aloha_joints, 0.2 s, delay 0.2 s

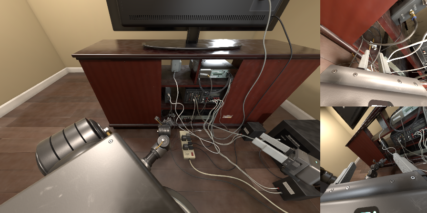R joints 37 26 -16 123 -61 -1 -84, 493 -48 489, 25 97 -7, 86 -25 -43, 110. L joints 4 0 3 97 37 -35 29, 567 434 147, 72 53 -45, 69 -48 54, 26. Torso joints 226. Head 45 41. Camera 110 59 812, 53 53 -66, 70 -71 0
[0.068, -0.003, 0.055, 1.689, 0.650, -0.617, 0.511, 0.24, 0.639, 0.457, -0.276, 2.144, -1.073, -0.016, -1.474, 1.00, 0.226, 0.780, 0.722]

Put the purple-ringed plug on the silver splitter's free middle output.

[0.141, -0.016, -0.021, 1.440, 0.785, -0.593, 0.279, 0.24, 0.638, 0.457, -0.276, 2.144, -1.073, -0.016, -1.475, 1.00, 0.226, 0.782, 0.721]
